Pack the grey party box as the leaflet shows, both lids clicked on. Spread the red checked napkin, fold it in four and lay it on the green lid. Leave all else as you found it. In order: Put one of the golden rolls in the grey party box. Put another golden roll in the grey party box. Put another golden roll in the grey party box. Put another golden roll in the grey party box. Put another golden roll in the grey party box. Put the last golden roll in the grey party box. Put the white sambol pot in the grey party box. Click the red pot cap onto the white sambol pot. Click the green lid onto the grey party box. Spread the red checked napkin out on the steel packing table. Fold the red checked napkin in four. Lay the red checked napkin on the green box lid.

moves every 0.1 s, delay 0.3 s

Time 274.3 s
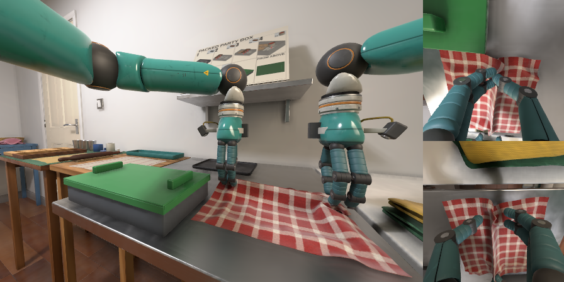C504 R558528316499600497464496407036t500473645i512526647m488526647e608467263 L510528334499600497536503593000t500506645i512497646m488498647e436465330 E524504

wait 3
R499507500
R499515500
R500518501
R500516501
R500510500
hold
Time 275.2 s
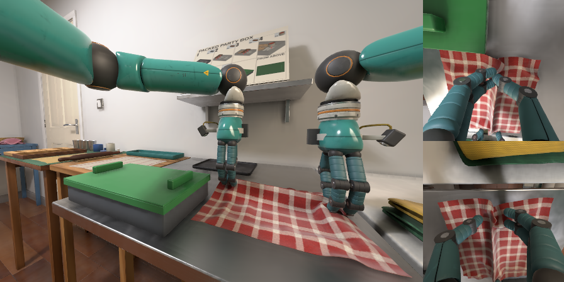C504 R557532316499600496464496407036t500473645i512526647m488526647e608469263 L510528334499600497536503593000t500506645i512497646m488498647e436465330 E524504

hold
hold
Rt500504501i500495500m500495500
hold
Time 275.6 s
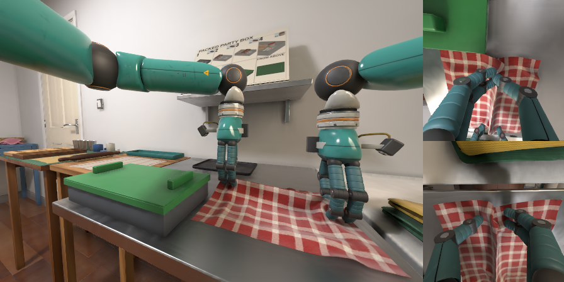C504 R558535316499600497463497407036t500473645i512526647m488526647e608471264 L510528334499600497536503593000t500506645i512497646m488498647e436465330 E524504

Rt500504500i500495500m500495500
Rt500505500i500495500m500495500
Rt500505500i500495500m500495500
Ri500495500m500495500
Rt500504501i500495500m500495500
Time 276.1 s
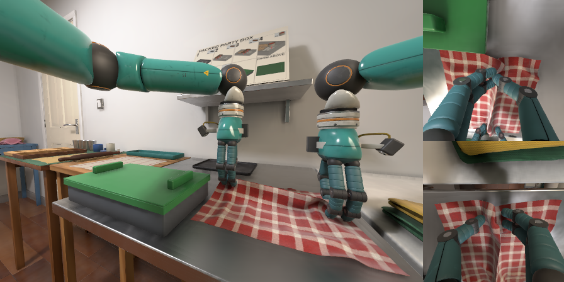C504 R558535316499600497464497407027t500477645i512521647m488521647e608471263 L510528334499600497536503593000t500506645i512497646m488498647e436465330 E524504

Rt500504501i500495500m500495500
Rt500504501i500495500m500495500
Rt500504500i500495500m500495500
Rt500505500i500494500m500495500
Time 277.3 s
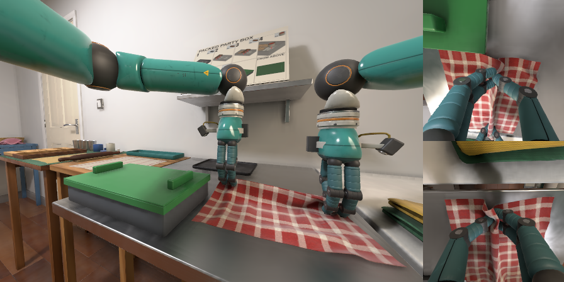C504 R558534316499600497464497407000t500492646i512506648m488506647e608471264 L510528334499600497536503593000t500506645i512497646m488498647e436465330 E524504

Rt500528484i500477488m500479488
hold
Rt500527484
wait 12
R500503499
R500502499
R500499499
R500495500
R500488500e500490500
R500482500
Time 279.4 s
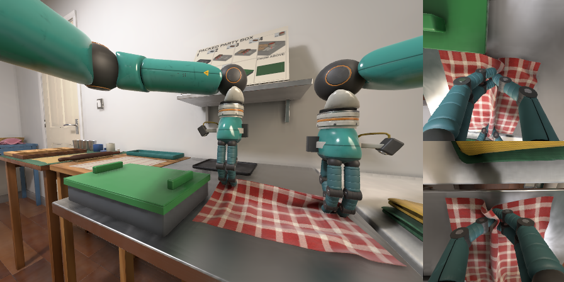C504 R557535316499600497463497407000t500493646i512505648m488503647e608471264 L510528334499600497536503593000t500506645i512497646m488498647e436465330 E524504

R500484500
R500492500
R500498500
hold
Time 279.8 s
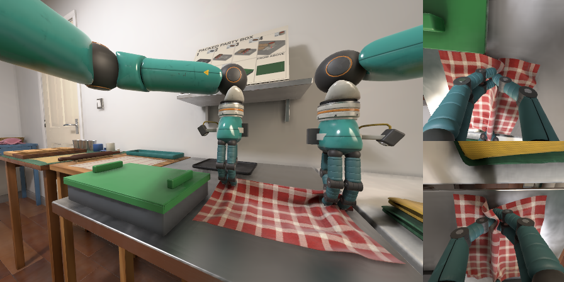C504 R557530316499600497464496407000t500494646i512506648m488503647e608468263 L510528334499600497536503593000t500506645i512497646m488498647e436465330 E524504

hold
hold
R500492496 L500492496
R500482492 L501482491
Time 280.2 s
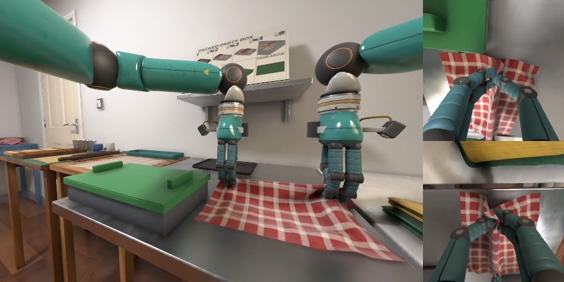C504 R557528316499600497464496407000t500494646i512506648m488503647e608467263 L510528334499600497536503593000t500506645i512497646m488498647e436464330 E524504

R499471485 L500471484e499483498
R497466477 L497465477e496479497
R493465470 L493464470e493480497
R490468465e504487492 L489467465e491481495
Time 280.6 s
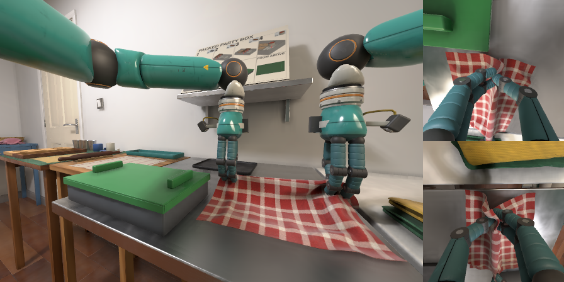C504 R557524315499600497463496407000t500494646i512506648m488503647e609465262 L510524333499600497536503593000t500506645i512497646m488498647e436463330 E524504

R487473463e506482487 L487473463e491484495
R486479463e505481488 L485479463e491485495
R488481470 L488482470e492488496
R491490478 L492490479e495494498
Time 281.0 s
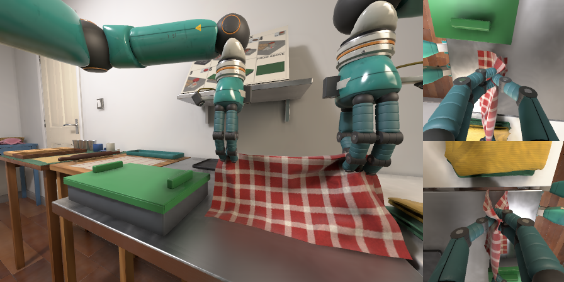C504 R555509303499600497464497407000t500494646i512506648m488503647e613458257 L508509321499600497536503593000t500506645i512497646m488498647e433454328 E524504

R496494490 L496495490e497497499
L499498497
R500500500
hold
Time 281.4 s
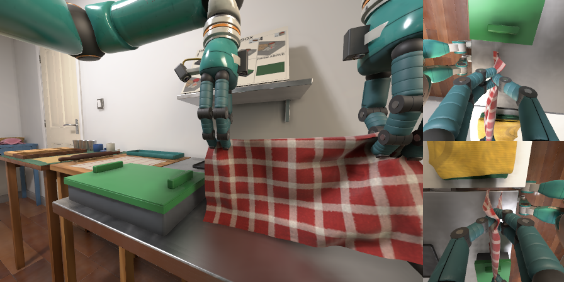C504 R550502289499600497464497407000t500494646i512506648m488503647e614451254 L503502308499600497536503593000t500506645i512497646m488498647e430449327 E524504

hold
hold
hold
R503507506 L503507506
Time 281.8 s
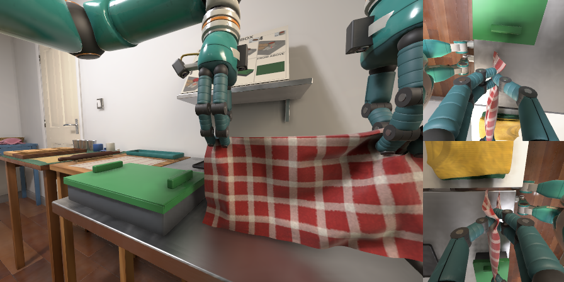C504 R550501289499600497463496407000t500494646i512506648m488503647e614451253 L502502307499600497536503593000t500506645i512497646m488498647e430449326 E524504

R506514514 L506514514
R509521522 L509520522
R511523528 L511524528
R513525533 L512526533
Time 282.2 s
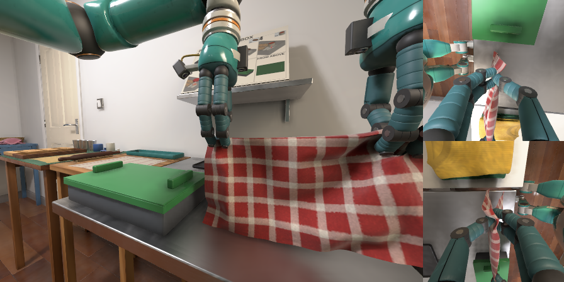C504 R550502289499600497464496407000t500494646i512506648m488503647e614452254 L503502308499600497536503593000t500506645i512497646m488498647e431449327 E524504

R514525535 L514525535
R514525536e493511510 L514525535
R514525535 L514525535
R514525535 L514524535
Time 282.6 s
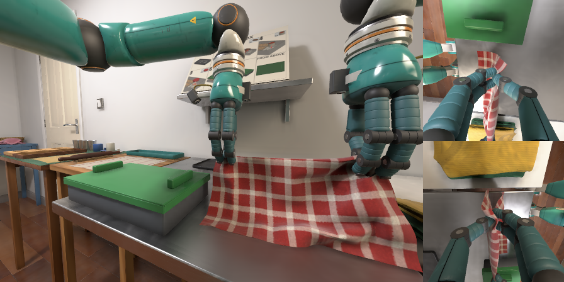C504 R554512301499600496464496407000t500494646i512506648m488503647e613458257 L507512319498600496536504593000t500506645i512497646m488498647e433456329 E524504

R514525535 L514525535
R514523535 L514523535
R513521532 L513521533
R511516526 L510516527
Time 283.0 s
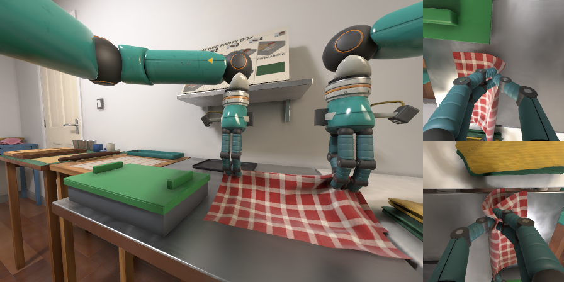C504 R560523316499600496464496407000t500494646i512506648m488503647e609465262 L513523334498600496536504593000t500506645i512497646m488498647e439463330 E524504

R508510520 L508510519
R504505511 L505504511
hold
L500500500
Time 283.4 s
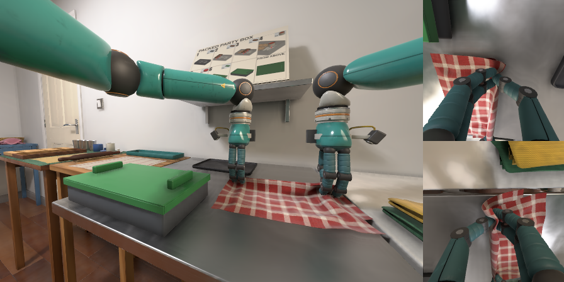C504 R566532330499600496464496407000t500494646i512506648m488503647e603470268 L518532348498600496536504593000t500506645i512497646m488498647e447469331 E524504

hold
hold
Rt500525485i500478488m500481489 Lt500476486i500518490m500521488
Rt500512492i500491494m500494495 Lt500489493i500505495m500507494
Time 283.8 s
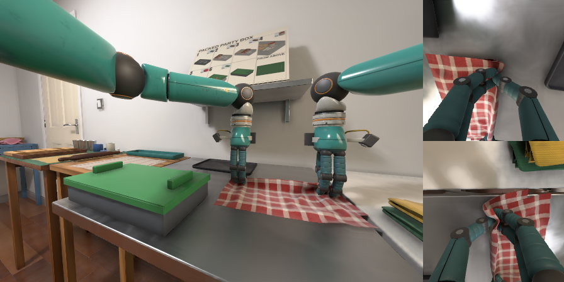C504 R567533333499600496464496407000t500494646i512506648m488503647e602471269 L520533351499600497536503593000t500506645i512497646m488498647e449469331 E524504

Rt500488499i500513499m500516500 Lt500512499i500484500m500484499
Rt500472500i500520499m500525500 Lt500526500i500475500m500472499
Rt500470501i500529500m500525501 Lt500530501i500475501m500473500
Ri500522500m500522500 Lt500522501i500478500m500477500
Rt500491500i500512500m500512500 Lt500509500i500488500m500489500
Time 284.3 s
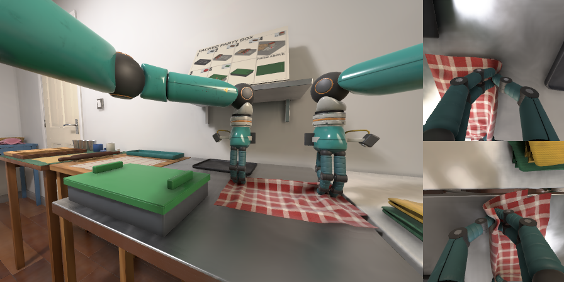C504 R567533333499600497464496407000t500491644i512509646m488508646e602471269 L520533351499600497536503593000t500509644i512492645m488493646e449469331 E524504

Rt500498500
hold
hold
hold
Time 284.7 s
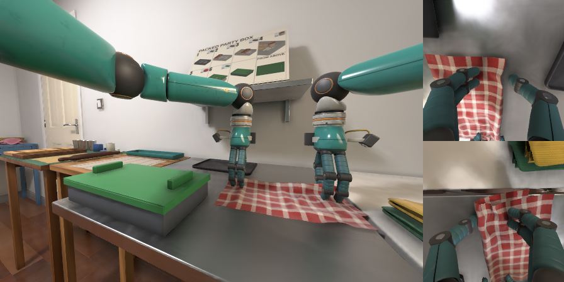C504 R567533333499600497464496407052t500464646i512533647m488533647e602471269 L520533351499600497536503593051t500535645i512467646m488467646e449469331 E524504

hold
R500498501 L500498500
R501491503 L501492503
R502485507 L503485507
R505483512 L506482512
R507486516 L507487516
R507500516 L506500516
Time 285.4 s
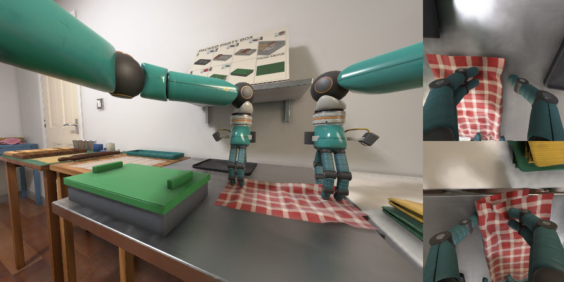C504 R567532333499600497464496407052t500464646i512533647m488534647e601471269 L520532352499600497536503593052t500535645i512466646m488466646e449469331 E524504

R504514512e490504507 L504514512
R503520507 L502520506
R501516503 L501517502
R501510500 L500510500
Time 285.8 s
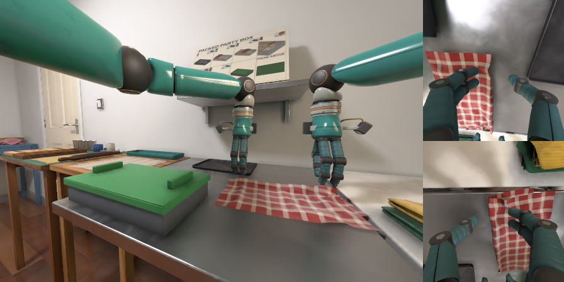C504 R570527339499600496464496407052t500464646i512533647m488534647e597469272 L522527358499600497536503593052t500535645i512466646m488466646e454467330 E524504

R500501499 L500503500500499499500e498497500
R500490499 L500496500500495499500e500494501
R500479497 L500490500500490500500
R503469487 L500485499500485500500
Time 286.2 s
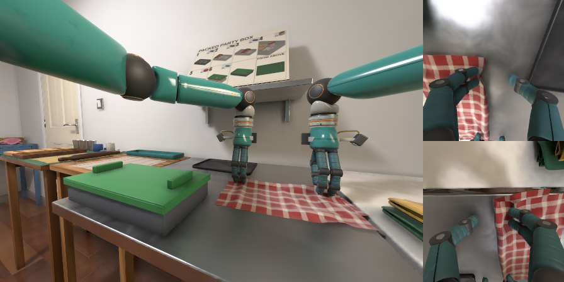C504 R570534341499600496464496407052t500464646i512533647m488534647e595472273 L523534359499600497536503593052t500535645i512466646m488466646e456471330 E524504

R506462475 L501481498500480500500
R510464463e532478472 L502483496500478500500
R511468456 L504486493500479500500
R512470453 L506489491500479501500
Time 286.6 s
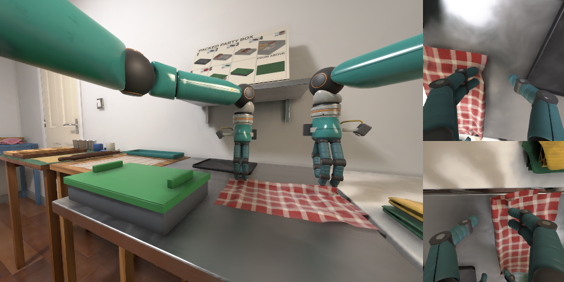C504 R571525339499600497464497407052t500464646i512533647m488534647e598467271 L523530359500600497523503597052t500535645i512466646m488466646e455467330 E524504

R511471453 L508491488500477501500
R511472454 L511492482500473500500
R510474457 L514492477500470500500
R508480467e514487473 L516492475500468500500
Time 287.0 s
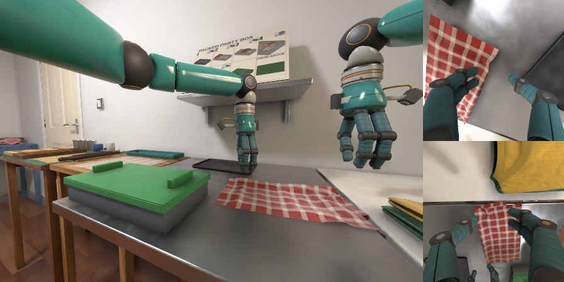C504 R575511321499600497463497407052t500464646i512533647m488534647e612459258 L524524357501600497491503600052t500535645i512466646m488466646e455464330 E524504

R506487478 L517493474500466500500
R503494490 L516493474500466500500
L515494475499467500500
L514493478499470500500
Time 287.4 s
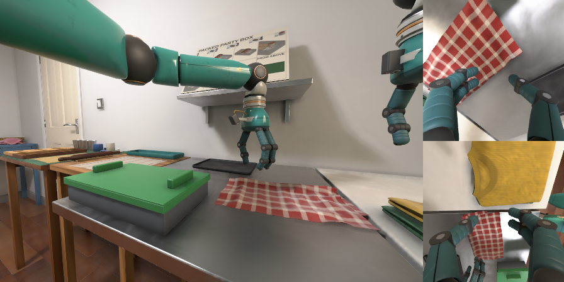C504 R580500303499600497464497407052t500464646i512533647m488534647e621453244 L530520348502600497450503587052t500535645i512466646m488466646e457461330 E524504

L512494481500475500500
L509496486500481500500
L506498491500488500500
L503499496500494500500
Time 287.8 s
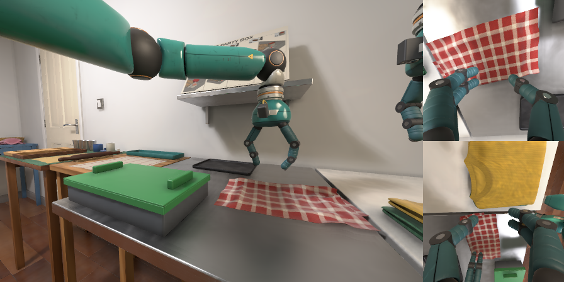C504 R580499301499600497464497407052t500464646i512533647m488534647e622453242 L537518337503600498416504554052t500535645i512466646m488466646e461459328 E524504

hold
hold
R498502501500504500500t500505500i500496500m500495500 L497501500t500495500i500505500m500505500
R495505502500510500500t500507499i500495499m500495499 L494502499
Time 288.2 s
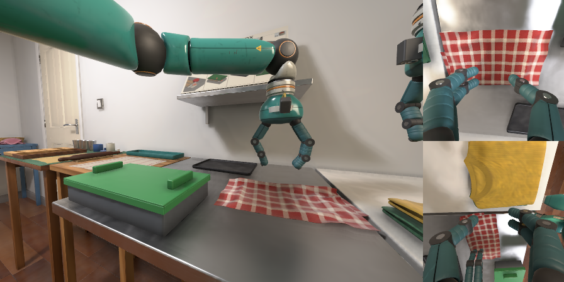C504 R580499301499600497464496407052t500464646i512533647m488534647e622453242 L540516333503600499407504536052t500535645i512466646m488466646e463458328 E524504

R492509503500516500500t500503500i500497500m500497500 L491504497500499500500t500499500i500501500m500501500
R490512505500522500500t500507499i500495499m500495499 L488505496t500494499i500505499m500505499
R488515506500528500500t500514497i500489498m500489498 L484506496500499500500t500499500i500501500m500501500
R486518507500532500500t500504500i500497500m500497500 L481508495500499499500t500493499i500505499m500505499
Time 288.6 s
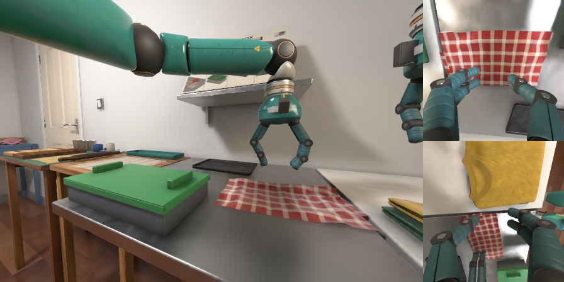C504 R579500301499600497457496410046t500468646i512531647m488531647e622453243 L538517332503600499407504536046t500532645i512469646m488469647e462458328 E524504

R485519507500533500500t500496501i500502501m500502501e495504508 L479509495499498499500t500501501i500500501m500500501
R485518507500534500500e496503508 L477509494
R485518507501534500500e495503509 L476510493500498500500
R485518507501534501500i500502500e494504510 L476510493500498500500t500501500i500499500m500499500
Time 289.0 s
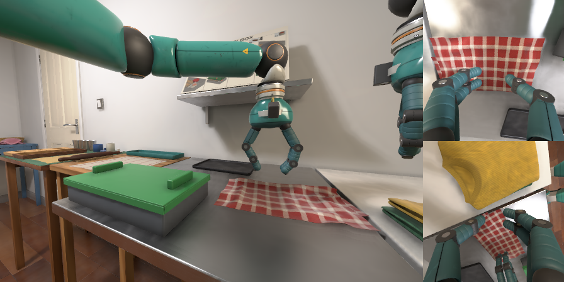C504 R574506304497600497426496433028t500478644i512523645m488523645e620455246 L532519330504600499406504535040t500529645i512472646m488472646e455458329 E524504

R485519507500534501500e494506510 L477510493
R485518508500534500500e493505511 L478510494500499500500
R485518508500534500500 L482511496500498500500
R486519507500533501500 L486513497
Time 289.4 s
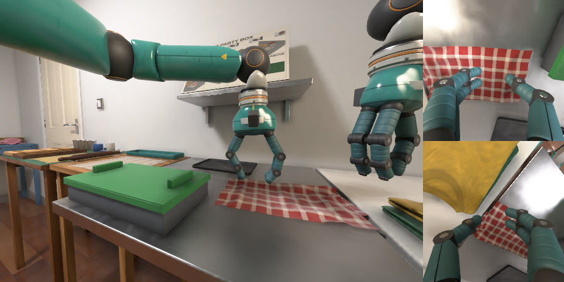C504 R568514307496600499403496477041t500470646i512528647m488528647e618457250 L522523327505600499405505532042t500530646i512471647m488471647e445460330 E524504

R487517506501529501500 L492513498
R489515505500525500500 L496512499
R491518504500519500500 L498511500
R495522503500514500500 L498510501
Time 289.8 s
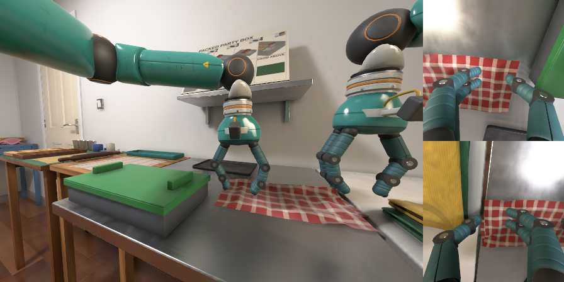C504 R561523310495600501404495526041t500470646i512529647m488528647e615460255 L514529325505600499405505530042t500530646i512471647m488471647e437461330 E524504

R497522501500507500500e498509504 L499509501
R499518500e499506502 L500507500
R500510500 L500504500
R500503500
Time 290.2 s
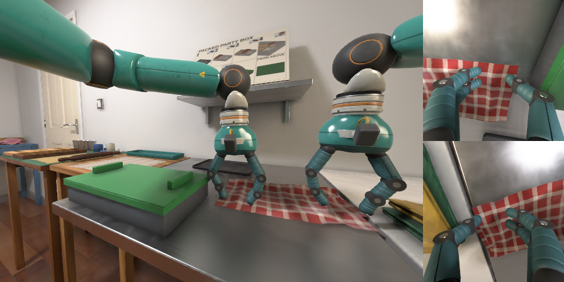C504 R557531312496600502416495553041t500470646i512529647m488528647e613464258 L513534325505600499405505530042t500530646i512471647m488471647e436464330 E524504

hold
hold
R500503501t500505500i500495500m500494500 L501503500t500496500i500505500m500505500
R499503501 L502503500499501499500
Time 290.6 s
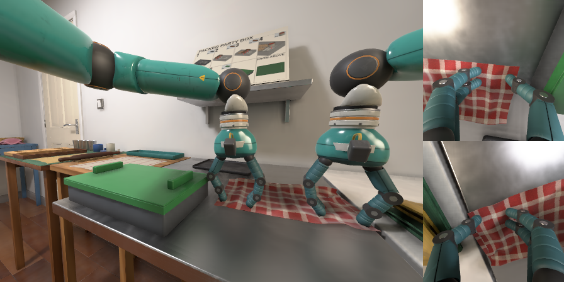C504 R557535312496600503417495555041t500471645i512529647m488528647e612465259 L513535325505600499405505530041t500530645i512471647m488471647e436464330 E524504

R498503501 L503503499499502499500i500505500m500505500
R498503501t500504500i500495500m500494500 Lt500496501i500505500m500505500
R498503502t500504500i500495500m500494500 L502503499500501500500t500496501i500505500m500505500
Ri500495500 L503503499500502500500i500505500m500505500
R498503501t500503501i500495500m500494500 L503503499t500496500i500505500m500505500
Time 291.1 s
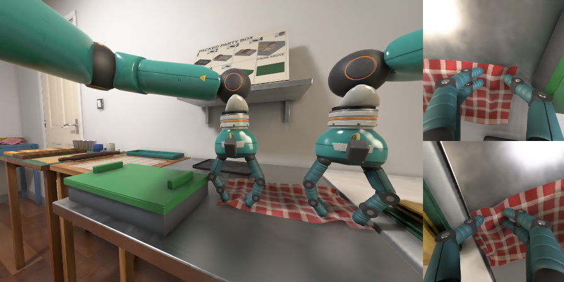C504 R557535312496600503417496555032t500475645i512525646m488523647e612465260 L513535325505600498405505531034t500526645i512475647m488475647e437465330 E524504

R498502501t500503501i500495500m500494500 L503503499499502499500t500496500i500505500m500505500
R498502501t500503501i500495500m500494500 Lt500496500i500505500m500505500
R499503501t500504501i500495500m500494500 L502503500500502499500t500496501i500505500m500505500
R498503502t500504500i500495500m500494499 L503503499t500497501i500505500m500505500
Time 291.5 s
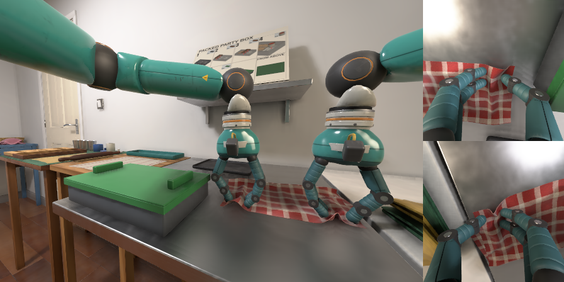C504 R556535313496600503417495555023t500479645i512520646m488518647e611466260 L514535325504600499406505533024t500522645i512481647m488481647e438465330 E524504

Rt500504500i500495500m500494499 L503502499500501500500t500497501i500505500m500505500
R498503501t500504500i500495500m500494500 L503503499499502500500t500496501i500505500m500506500
R498502501t500504501i500495500 Lt500496501i500505500m500506500
R498502501t500503501i500495500m500495500 L502503499t500496501i500505500m500506500
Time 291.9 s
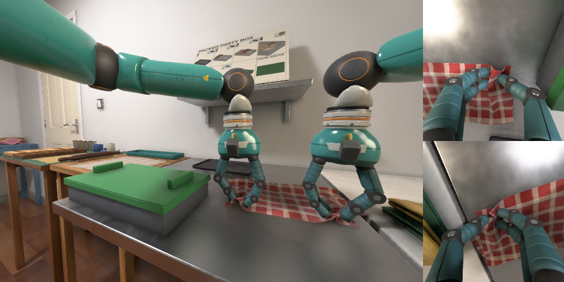C504 R555535313496600503417495555011t500484645i512514647m488511647e610466261 L515535325505600499407505535013t500516645i512486647m488486647e438465330 E524504

R499502501t500504501i500495500m500495500 L502503499500501500500t500496501i500506500m500506500
Rt500504500i500494500m500494500 L502503500t500496500i500506499m500506499
R500503500500500500500t500505500i500494499 Lt500495500i500506499m500507499
Rt500506500i500493499 Lt500494500i500507499m500507499
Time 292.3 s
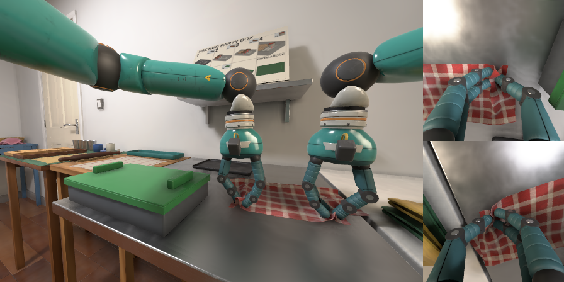C504 R554535314496600503417495555002t500489645i512509647m488506647e610466262 L516535324505600498407505537002t500510645i512491647m488491647e439465331 E524504

Rt500504498i500496498m500495498 Lt500496498i500504498m500505498
R501503500t500508496i500492497m500492496 L499502500t500492496i500508497m500509496
R501501500t500512494i500489495m500489495 L499501500t500488494i500511495m500512495
R501497500m500489495 L500496501m500512495
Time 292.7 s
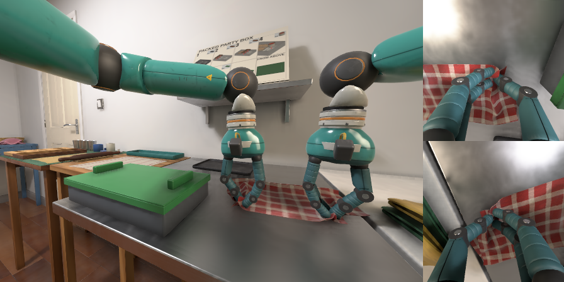C504 R554534314496600503417495555000t500491647i512506648m488504648e610466262 L517535324505600499408505538000t500508646i512494648m488494648e440465331 E524504

R502491501 L500491502
R502484502 L501484503e499489499
R502480503 L501480503e500488499
R501487502 L501487502e500491499
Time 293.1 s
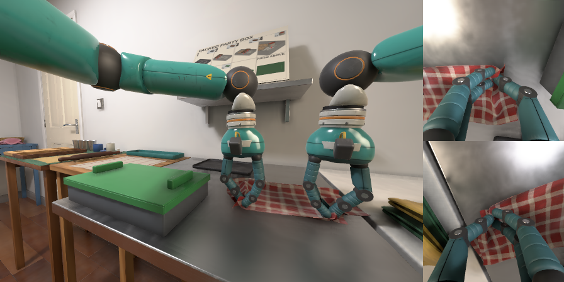C504 R554534314496600503417495555000t500493646i512505647m488503648e610465262 L517534324505600498408505538000t500507646i512495647m488495648e440465330 E524504

R500495501 L500495501
hold
hold
hold
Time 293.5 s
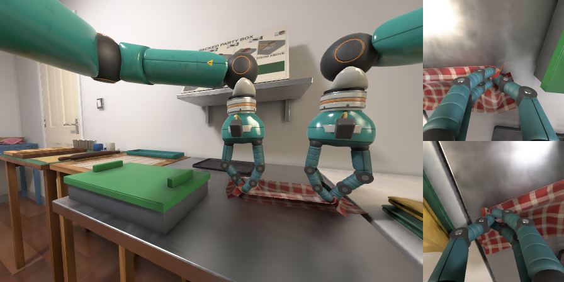C504 R555527315496600503417495555000t500494645i512505647m488499646e610462262 L517527325505600498407505538000t500507646i512495647m488495648e440460330 E524504

hold
R502492504500499500500 L502492503
R505483509500498500500 L505484508
R508476514500497500500 L508477513
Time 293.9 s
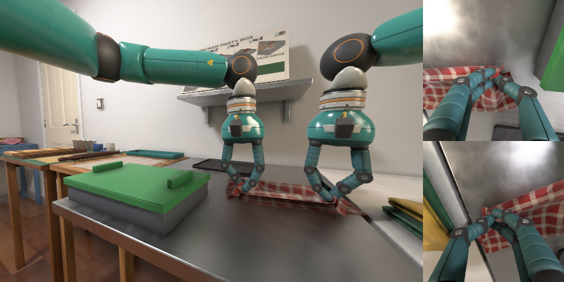C504 R554527315496600503417495555000t500494645i512505647m488499646e610462261 L517527325505600498407505538000t500507646i512495647m488495648e440460330 E524504

R510476519500497500500 L509476517
R513482525500498500500e491492507 L511482523
R514492528e489496509 L513492525
R511505521500499500500 L509506517
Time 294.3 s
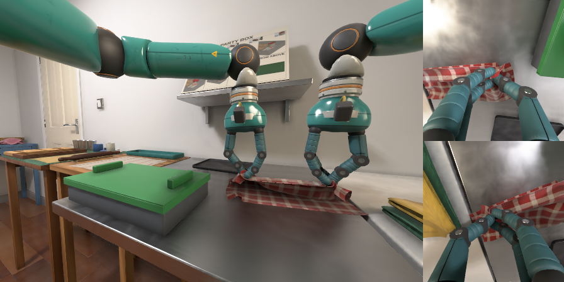C504 R557519320496600503415495552000t500494645i512505647m488499646e609460262 L519520329505600498407505538000t500507646i512495647m488495648e441458330 E524504

R506516510 L504517504
R500524496 L498524492
R496525487 L495524486
R494525484 L494524486
